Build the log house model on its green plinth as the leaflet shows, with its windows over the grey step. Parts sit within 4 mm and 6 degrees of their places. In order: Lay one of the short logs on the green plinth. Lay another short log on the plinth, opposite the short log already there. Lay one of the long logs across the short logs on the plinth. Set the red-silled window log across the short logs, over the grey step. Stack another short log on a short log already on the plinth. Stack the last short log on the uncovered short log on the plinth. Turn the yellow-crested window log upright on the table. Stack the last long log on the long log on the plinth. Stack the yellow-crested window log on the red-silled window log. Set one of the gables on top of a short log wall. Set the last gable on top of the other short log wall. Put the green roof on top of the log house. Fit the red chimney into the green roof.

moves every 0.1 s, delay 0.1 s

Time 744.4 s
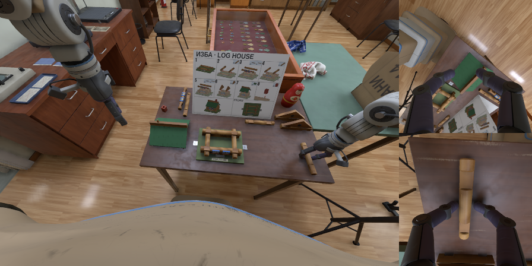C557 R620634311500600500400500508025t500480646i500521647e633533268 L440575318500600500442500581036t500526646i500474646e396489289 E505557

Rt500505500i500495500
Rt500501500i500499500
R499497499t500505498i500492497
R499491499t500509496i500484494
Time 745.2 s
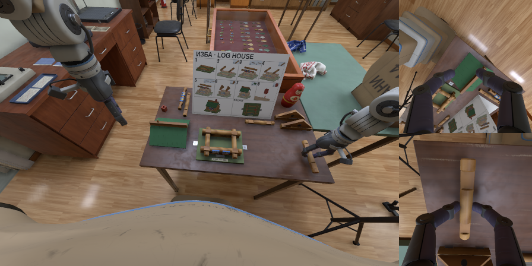C557 R617628312499600500400499508015t500485645i500517646e633531267 L440575318500600500442500581036t500526646i500474646e396489289 E505557

R452477510e482488526
R449483510
R447485510499499501500e474489530
R447488509e470489530
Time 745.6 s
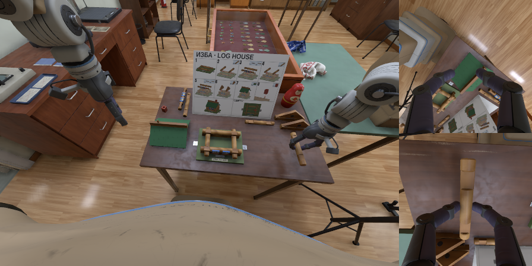C557 R599618316499600499400499508015t500485646i500517646e627526276 L440575318500600500442500581036t500526646i500474646e396490290 E505557

R448487509e467489529
R448488509e466492527
R447489509e461490526
R447491508e458491524
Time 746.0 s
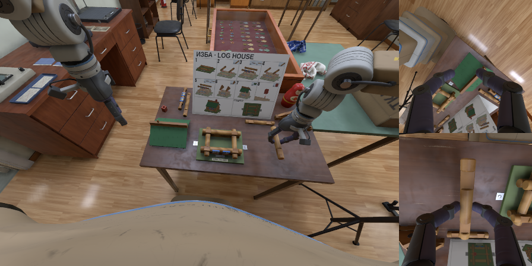C557 R576613320498600499400498507015t500485646i500517646e613521288 L440575318500600500442500581036t500526646i500474646e396489289 E505557

R447491508e457493521
R448495507501500500500
R449499507
R460507505501501499500
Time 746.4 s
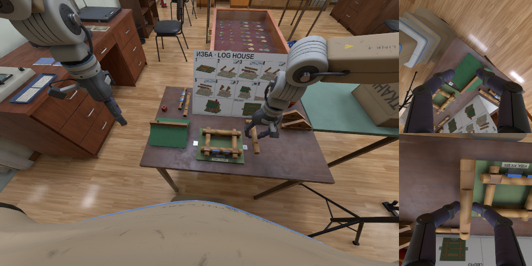C557 R553610323499600499400499507015t500485646i500517646e595518297 L440575318500600500442500581036t500526646i500474646e396489289 E505557

R471513503
R485514501501500500500
R495510500
R501505499
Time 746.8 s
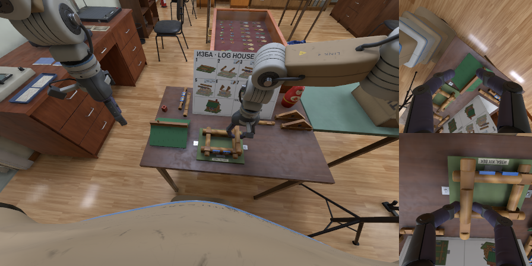C557 R540615325500600499400500508015t500485646i500517646e582522301 L440575318500600500442500581036t500526646i500474646e397489289 E505557

hold
hold
hold
hold
hold
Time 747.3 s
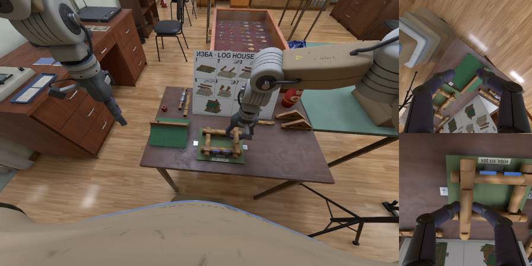C557 R540617325500600500400500508015t500485646i500517646e582524301 L440575318500600500442500581036t500526646i500474646e396489289 E505557

R502499498
hold
R502499498
hold
hold
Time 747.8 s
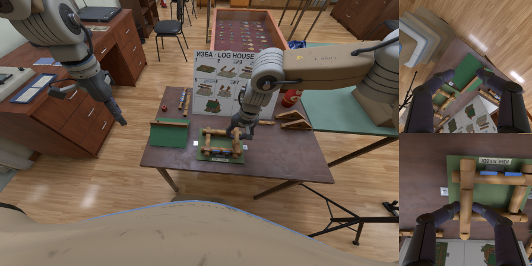C557 R540617325500600500400500508015t500485646i500517646e582524301 L440575318500600500442500581036t500526646i500474646e396489289 E505557

R500503499
R500507499
R501508499
R501506499
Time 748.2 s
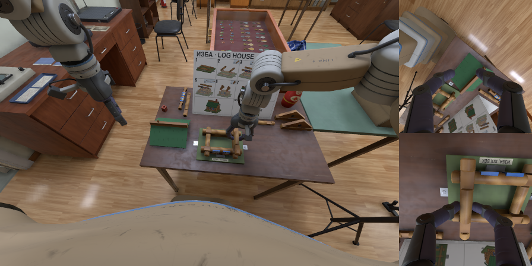C557 R540619325500600500400500508015t500485646i500517646e582525301 L440575318500600500442500581036t500526646i500474646e396489289 E505557

R501505499
R501505499
R500504499
R500503499
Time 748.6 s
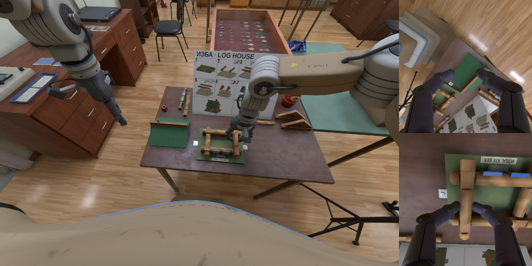C557 R540622325500600500400500508015t500485646i500517646e581527301 L440575318500600500442500581036t500526646i500474646e396489289 E505557

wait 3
Rt500506498i500490497
Rt500499500i500499500
Rt500498500i500502500
Rt500496500i500504500
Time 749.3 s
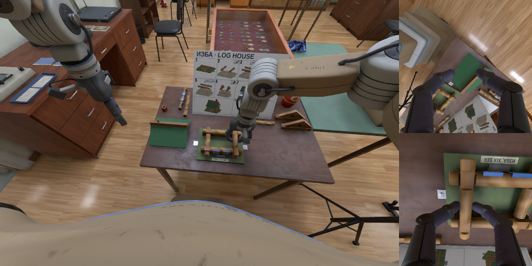C557 R540623325500600500400500508018t500483646i500518647e581528301 L440575318500600500442500581036t500526646i500474646e396489289 E505557

Rt500491500i500508500
hold
hold
hold
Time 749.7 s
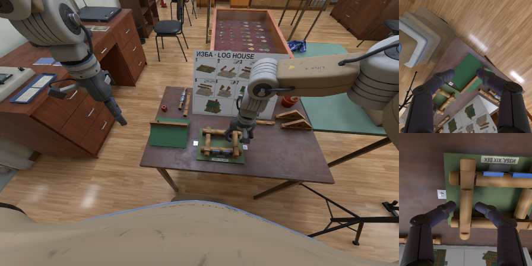C557 R540623325500600500400500508034t500475646i500525647e581528301 L440575318500600500442500581036t500526646i500474646e396489289 E505557

R501495498
R501490498
R501481499
R501470499
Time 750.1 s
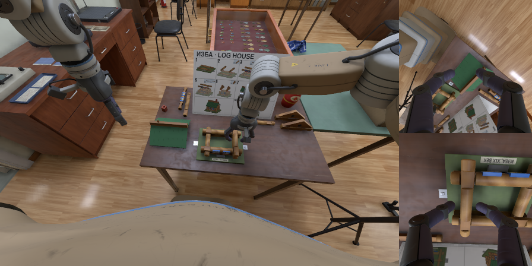C557 R540620325500600500400500508036t500474646i500526647e582527301 L440575318500600500442500581036t500526646i500474646e396489289 E505557

R500467499e501477498
R500474498e498475497
R501484499e495483498
R501493499e497493499
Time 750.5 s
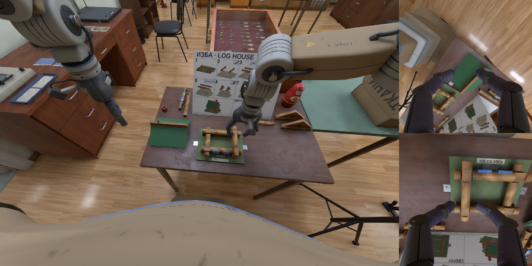C557 R540609325500600500400500508036t500474646i500526647e582517300 L440575318500600500442501581036t500526646i500474646e396489289 E505557

hold
hold
hold
Rt500496501i500504501
Rt500477503i500523503
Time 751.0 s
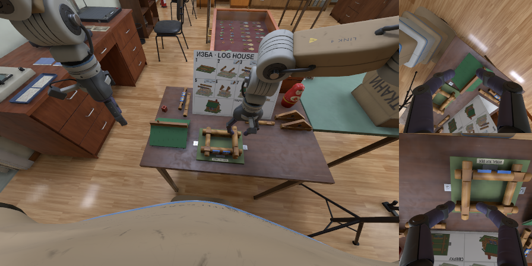C557 R540608325500600500400500508036t500474646i500526647e582515300 L440575318500600500442500581036t500526646i500474646e396489289 E505557

Rt500450497i500551497
Rt500442486i500561486
Rt500451478i500553478
hold
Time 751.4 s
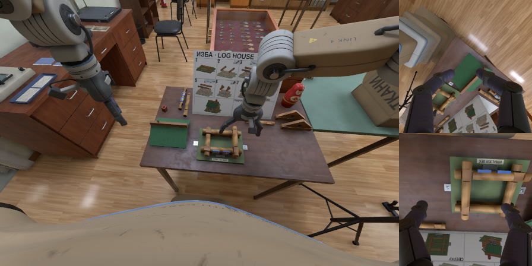C557 R540608325500600500400500508126t500418640i500581642e582515300 L440575318500600500442500581036t500526646i500474646e396489289 E505557

Rt500488491i500514490
hold
hold
Rt500499498
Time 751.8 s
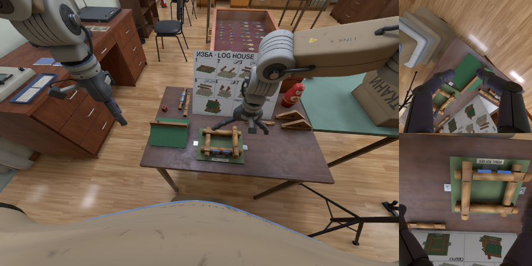C557 R540608325500600500400500508126t500399628i500602629e582515300 L440575318500600500442500581036t500526646i500474646e396489289 E505557

R504499501t500510508i500489507
R511501507502500500500t500502501i500496503
R521503516504500500500t500503503i500496502
R532506525505501499500t500505504i500496502
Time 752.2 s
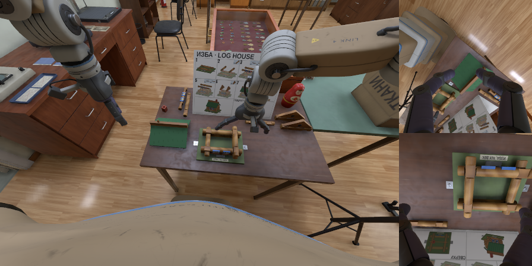C557 R543609328500600501400500508126t500403630i500596633e583516300 L440575318500600500442500581036t500526646i500474646e396489289 E505557

R539508531507501499500t500505504
R542509534508500499500t500502501i500500499
R543510534508500499500t500505503i500493504
R543511534509500499500t500501501i500498501
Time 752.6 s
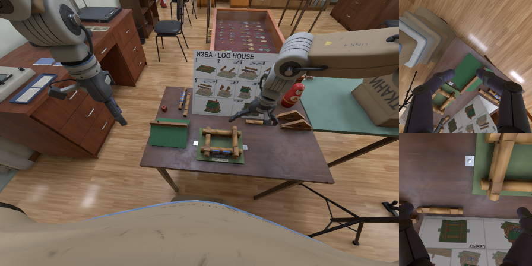C557 R559613342501599511400500508126t500408634i500593634e590518299 L440575318500600500442500581036t500526646i500474646e396489289 E505557

R541515532509500499500t500503502i500494504
R537521528509500499500t500498499i500501500
R529524522508499499500t500499500
R516523512506499500500
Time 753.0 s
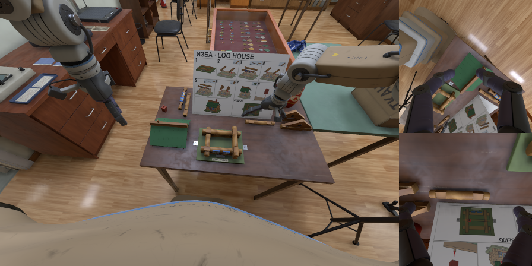C557 R576621356502597522400500508126t500409635i500589637e596524298 L440575318500600500442500581036t500526646i500474646e396489289 E505557

R505515503503500500500
R501507499
R499500499
hold
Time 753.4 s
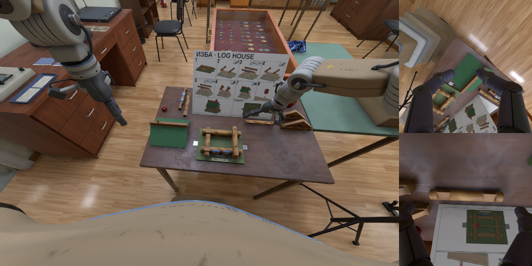C557 R578627359502597526400500508126t500409635i500590636e596530297 L440575318500600500442500581036t500526646i500474646e396489289 E505557

hold
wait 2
R499499498
hold
hold
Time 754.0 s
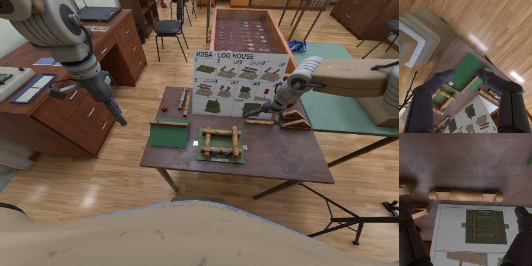C557 R578627359502597526400500508126t500409635i500590636e596530297 L440575318500600500442500581036t500526646i500474646e396489289 E505557

hold
R500505499
R500512500
R500515499
R500513499
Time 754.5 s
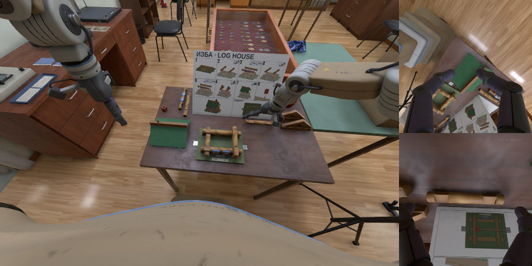C557 R578630359502597526400500508126t500409635i500590636e595532298 L440575318500600500442500581036t500526646i500474646e396489289 E505557

R500510499
R500508498
hold
hold
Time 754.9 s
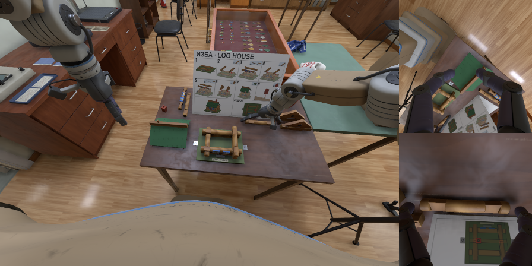C557 R578635359502597526400500508126t500409635i500590636e594536298 L440575318500600500442500581036t500526646i500474646e396489289 E505557

hold
Rt500506504i500494504
hold
Rt500506504i500494504
Rt500505503i500495503
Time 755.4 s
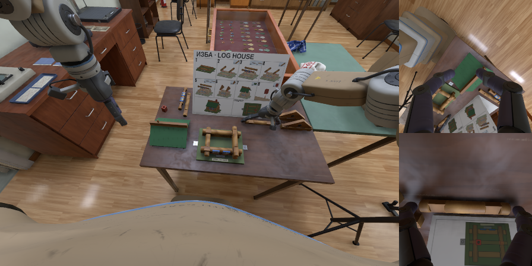C557 R578635359502597526400500508126t500413638i500587639e594536298 L440575318500600500442500581036t500526646i500474646e396489289 E505557

Rt500504503i500495503
Rt500503502i500496503
R500499499t500503502i500496503
Rt500505502i500491504
